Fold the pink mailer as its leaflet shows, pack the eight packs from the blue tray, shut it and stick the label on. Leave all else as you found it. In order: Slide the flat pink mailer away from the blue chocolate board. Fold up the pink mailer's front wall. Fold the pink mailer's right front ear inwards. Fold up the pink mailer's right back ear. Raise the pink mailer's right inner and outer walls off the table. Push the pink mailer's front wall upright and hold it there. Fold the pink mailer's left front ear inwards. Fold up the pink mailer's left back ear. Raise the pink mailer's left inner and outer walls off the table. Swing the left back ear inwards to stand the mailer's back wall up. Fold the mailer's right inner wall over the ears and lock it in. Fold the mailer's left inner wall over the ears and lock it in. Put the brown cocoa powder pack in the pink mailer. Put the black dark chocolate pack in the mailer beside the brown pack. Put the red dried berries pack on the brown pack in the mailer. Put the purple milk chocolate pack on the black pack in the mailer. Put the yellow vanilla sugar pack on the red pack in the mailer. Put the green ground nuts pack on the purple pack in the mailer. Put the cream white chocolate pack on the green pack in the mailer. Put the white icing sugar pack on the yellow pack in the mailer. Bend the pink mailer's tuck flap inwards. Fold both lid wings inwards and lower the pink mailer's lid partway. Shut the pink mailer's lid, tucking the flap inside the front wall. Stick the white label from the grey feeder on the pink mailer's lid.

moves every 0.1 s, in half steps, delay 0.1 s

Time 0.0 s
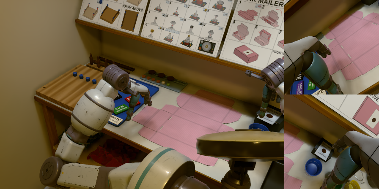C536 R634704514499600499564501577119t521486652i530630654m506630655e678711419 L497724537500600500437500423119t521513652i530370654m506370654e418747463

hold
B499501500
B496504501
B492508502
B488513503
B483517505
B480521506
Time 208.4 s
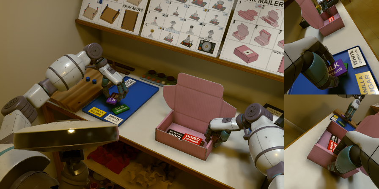C536 R580747504486599508416484553000t521551653i524576654m509556578e603706379 L468736580499600500406500533043t521476653i530412655m506412654e369715520

L563482447499462497500e485506494
L563480447501462498500e490502497
L563482447501464498500e498502499
L563482447499464497500e504498502
L563482447499462497500e507494504
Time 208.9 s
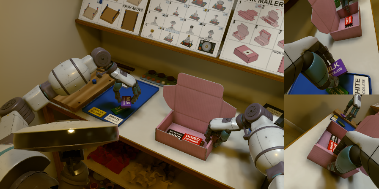C536 R580747504487599508416484553000t521551653i524576654m509556578e603706379 L485731566500600500400500499043t521476653i530412655m506412654e366716519

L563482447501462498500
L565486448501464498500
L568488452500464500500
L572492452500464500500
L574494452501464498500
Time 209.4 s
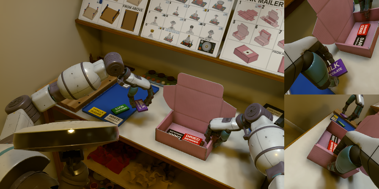C536 R580747504487599508416484553000t521551653i524576654m509556578e603706379 L500727553500600500405500468043t521476653i530412655m506412654e373715521

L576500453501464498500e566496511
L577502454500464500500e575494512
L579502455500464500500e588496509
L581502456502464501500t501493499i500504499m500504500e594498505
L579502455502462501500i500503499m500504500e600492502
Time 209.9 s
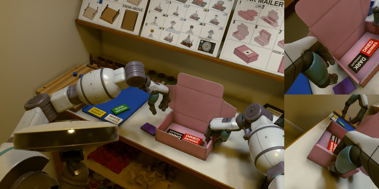C536 R580747504487599508416484553000t521551653i524576654m509556578e603706379 L523726539501600499424500435029t522466652i530418654m506416654e392714524

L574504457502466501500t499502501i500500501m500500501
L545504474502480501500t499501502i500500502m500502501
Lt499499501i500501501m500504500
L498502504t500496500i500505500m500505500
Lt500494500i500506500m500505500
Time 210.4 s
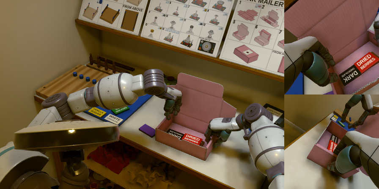C536 R580747504487599508416484553000t521551653i524576654m509556578e603706379 L535726532500600500438500421025t521465653i530420655m506420654e411713524

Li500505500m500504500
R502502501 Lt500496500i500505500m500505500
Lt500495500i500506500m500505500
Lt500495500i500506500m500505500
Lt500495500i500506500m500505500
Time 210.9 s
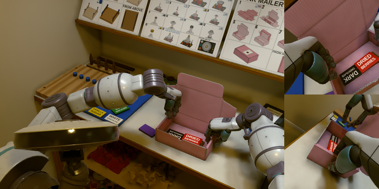C536 R580747504487599508416484553000t521551653i524576654m509556578e603706379 L535726533500600500438500421008t522457653i530429655m506428654e410713524

Lt500495500i500506500m500505500
L497500501t499500500i500498500m500498500
L465498507500504500500t500505500i500492499m500493500
L423496514500508500500t500509500i500486501m500490500
L397498521500510500500t500511500i500488500m500489500
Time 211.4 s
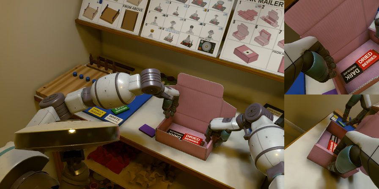C536 R580747504486599508416484553000t521551653i524577654m509556578e603706379 L530726533500600501437501423007t521456653i530429654m506428654e408713524

L395500520498510499500t500511500i500489500m500489500e390500495
L426530514497508501500t500511500i500490499m500489500e412510491
L460562509t500511500i500489500m500489500e443524489
L485558503t500511500i500489500m500489500
L497524501t500512500i500489500m500489500
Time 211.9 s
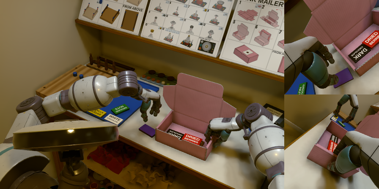C536 R580747504487599508416484553000t521551653i524577654m509556578e603706379 L510734537500600500432500427042t521473653i530410655m506410654e383717523

Lt500511500i500490500m500491500
L500500500i500494500m500494500
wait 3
L500500500
hold
hold
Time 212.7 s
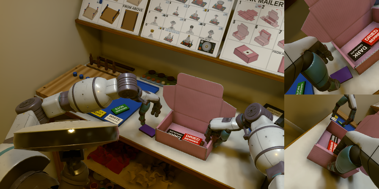C536 R580747504487599508416484553000t521551653i524577654m509556578e603706379 L510735537500600500432500427066t521485653i530399655m506399654e382718522

L500534500500502500500
L500568500500506500500
L498572499
L500554500
L501542498
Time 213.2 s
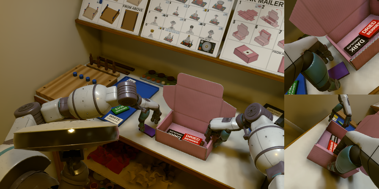C536 R580747504487599508416484553000t521551653i524577654m509556578e603706379 L510747537500600500430500429066t521485653i530399655m506399654e380723521

L500534500
L500522500
Le497496501
hold
hold
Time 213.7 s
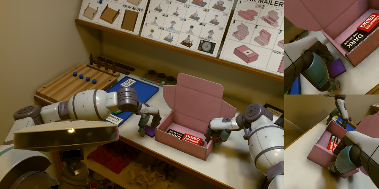C536 R580747504487599508416484553000t521551653i524577654m509556578e603706379 L510753537500600500430500429066t521485653i530399655m506399654e379726520

Lt500496500i500502500m500502500
Lt500493500i500505500m500505500
hold
Lt500495500i500505500m500505500
Lt500496500i500505500m500505500
Lt500496500i500505500m500505500
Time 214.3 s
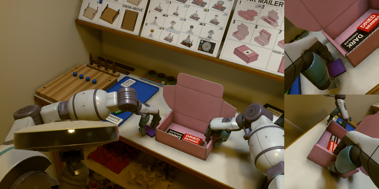C536 R580747504487599508416484553000t521551653i524577654m509556578e603706379 L510753537500600500430500429055t521479654i530404655m506403654e378726520

Lt500496500i500505500m500505500
Lt500496500i500506500m500505500
Lt500500499i500501500m500505500
Lt500498500i500502500m500500499
Lt500493499i500503499m500500499
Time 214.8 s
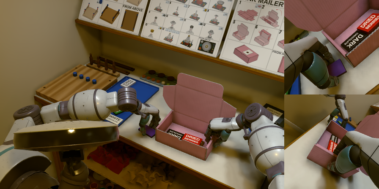C536 R580747504487599508416484553000t521551653i524577654m509556578e603706379 L510753537500600500430500429045t521476654i530410655m506411655e378726520

Lt501489499i500506499m500501500
L500498500t501489498m500502500
L500486500i500507499m500504499
L502472501
L502448501
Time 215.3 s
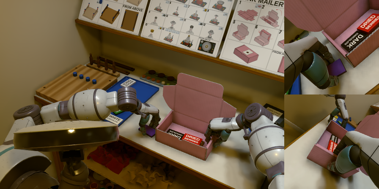C536 R580747504487599508416484553000t521551653i524577654m509556578e603706379 L510752537500600500430500429043t521474653i530410655m506410655e379725520

L500432500
L500448500
hold
hold
hold
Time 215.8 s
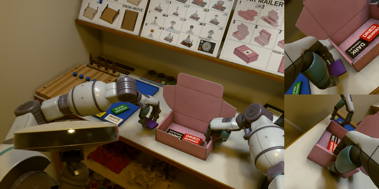C536 R580747504487599508416484553000t521551653i524577654m509556578e603706379 L510740537500600500430500429043t521474653i530411655m506410654e381721521

L504456500e510474507
L513416497e527456514
L537420490500494500500
L563456483499486502500
L589484476499482502500
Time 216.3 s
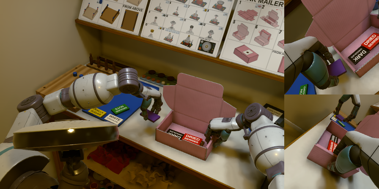C536 R580747504487599508416485553000t521551653i524577654m509556578e603706379 L513727536501600500431500427043t521474653i530411655m506411654e387715524

L601498473502478501500
L600512472502480501500e612494497
L587522475503482499500e594498492
L555550485503488499500e552518491
L526574493e516534490
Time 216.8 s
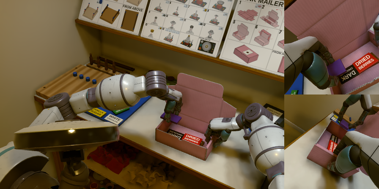C536 R580747504487599508416484553000t521551653i524577654m509556578e603706379 L537727529500600500445499416043t521474653i530411655m506411654e415713524

L507584499500498500500e491544491
L500578500e486540493
R500502500 L498562499
L500540500
L500520500
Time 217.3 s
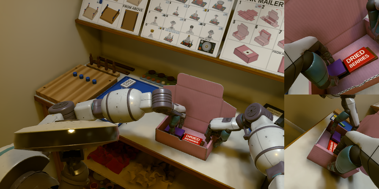C536 R580747504487599508416484553000t521551653i524577654m509556578e603706379 L541746528499600500448500415043t521474653i530411655m506411654e416723522

hold
hold
hold
Lt500495500i500504500m500502500
L502494501t499500500i500501500m500501500
L502476501t500501500i500499500m500499500
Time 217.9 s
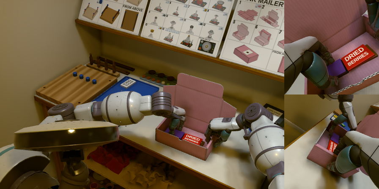C536 R580747504487599508416484553000t521551653i524577654m509556578e603706379 L541749528500600500447500415044t521474653i530410655m506410654e415724521

L500456500
L500430500t501500500i500498500m500498500e507464508
L496412503t500504500i500495500m500495500e511450510
L480418512500500500500t500506500i500493500m500493500
L460440522
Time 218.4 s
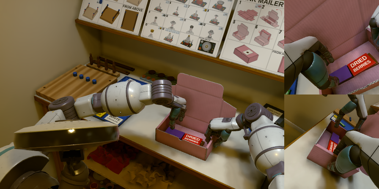C536 R580747504487599508416484553000t521551653i524577654m509556578e603706379 L540735529500600500447500415048t521476653i530408655m506408654e417717523

L435468539500502500500t500503500
L419488548e415494508
L410496553e405496505
L408496552e405498501
L408498552497502501500e408500495
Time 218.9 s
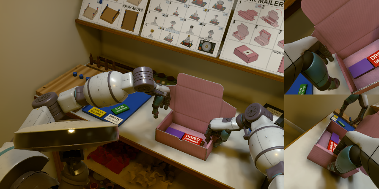C536 R580747504487599508416484553000t521551653i524576654m509556578e603706379 L523726539500600501447501415058t521481653i530403655m505402654e400713525

L408498552e405498492
L407504549500502500500e405498487
L407508545e405500483
L407512542e405498478
L406516539500502500500
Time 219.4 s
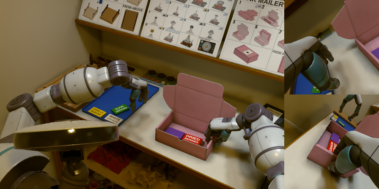C536 R580747504487599508416484553000t521551653i524577654m509556578e603706379 L497726552500600500445500416059t521481653i530403655m505402654e375713522

L404520538
L404522538
L404522538497502501500
L405522537e414484462
L405520537500502500500e415480459
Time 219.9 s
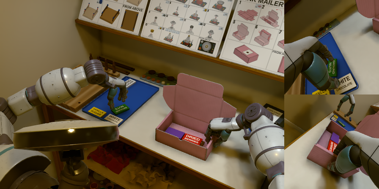C536 R580747504487599508416484553000t521551653i524577654m509556578e603706379 L469732563500600500443500418059t521481653i530403655m505402654e350712514

L405520537e421480457
L404522538
L410520535
L444512521
L482504509500502500500
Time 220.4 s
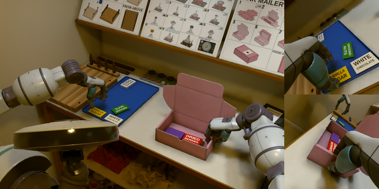C536 R580747504487599508416484553000t521551654i524576654m509556578e603706379 L446737572500600500443500418059t521481653i530403655m505402654e329707502

hold
hold
L504514502510500494500t500501500i500499500m500499500
L507528504519502485500
L507536504522504484500
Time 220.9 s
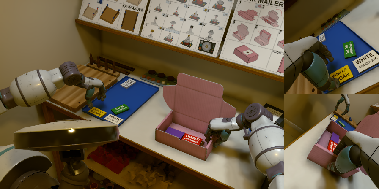C536 R580747504487599508416484553000t521551654i524577654m509556578e603706379 L444739574503600505442506419059t521482653i530402655m505402654e326707500

L505534503518504487500t500501500
L506534501511504492500
L504532502
L504524505
L506512510
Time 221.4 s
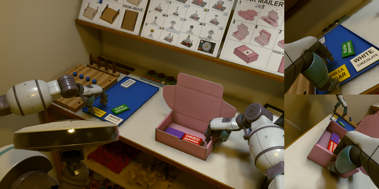C536 R580747504487599508416484553000t521551654i524577654m509556578e603706379 L446747575511598515441519422061t521483653i530402655m505402654e320707495

L512514520
L516514526
L519516528t501495500
L519512525t501494500
L513496514497500501500t502493500e514500512
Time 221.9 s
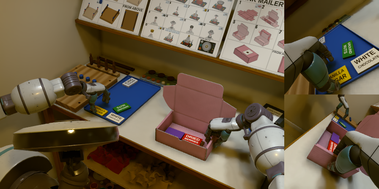C536 R580747504487599508416484553000t521551654i524577654m509556578e603706379 L449747579510598514441517421065t520487653i530402655m505402654e325710499

L504478505493500505500t502492500
L501462498485498512500t501496500
L501460494477498518500t500501500
L503474495485500512500
Lt500503500
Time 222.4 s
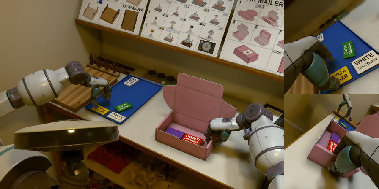C536 R580747504487599508416485553000t521551653i524577654m509556578e603706379 L450741579502600503440504420058t522480653i530402655m505401654e332710504

L498500499499500502500
Lt500501500
L502500501t500501500i500499500m500499500
L505502507497500501500t500505500i500495500m500495500
L508506511t500508500i500492500m500492500
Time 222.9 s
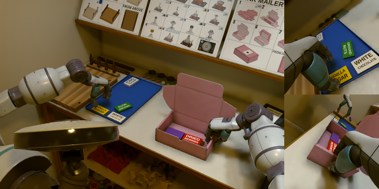C536 R580747504487599508416484553000t521551654i524577654m509556578e603706379 L450740579500600500440500420062t522483653i530401655m505401654e334710505

L509510514t500511500i500490500m500490500
L509510514499500502500t500511500i500489500m500489500
L509508514496500503500
L509506514
L509508514499502502500
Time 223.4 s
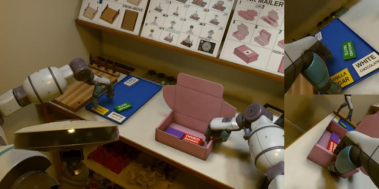C536 R580747504487599508416485553000t521551654i524577654m509556578e603706379 L452742582499600497440497420090t521497653i530387655m505387654e338711508

L509508514499502502500
L509508514499500502500
L510508512496500503500
L510510512
L509508514499500502500
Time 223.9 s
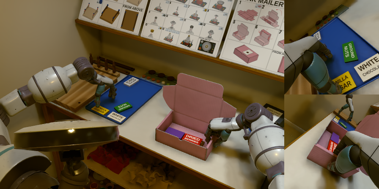C536 R580747504487599508416485553000t521551654i524577654m509556578e603706379 L454744585497600495439494421091t521498653i530386655m505386654e343713510

L509508514499500502500
L509508514
L508512511499500502500
L504516509499500502500
L502524505e502500501
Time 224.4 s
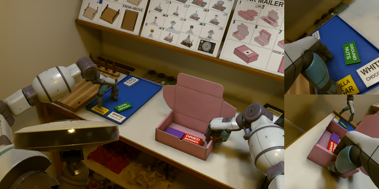C536 R580747504487599508416484553000t521551654i524577654m509556578e603706379 L456747589495600494440492421091t521498653i530386655m505386654e347714512

L502526501
L500516500
L500506500
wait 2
L499502497t500496500i500501499m500504500
L497502496497500501500t500493500i500505499m500507500
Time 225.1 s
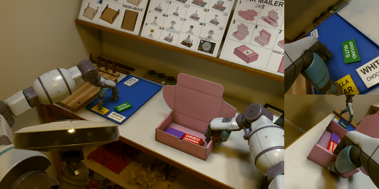C536 R580747504487599508416484553000t521551654i524576654m509556578e603706379 L457751589495600494440492421091t521498653i530386655m505386654e347715512

L497502496t500490500i500508500m500510500
L499502497t500488500i500510500m500511500
L497502496i500506500m500505500
L497504496499500502500t500496500i500505500m500504500
L497504496t500496500i500504500
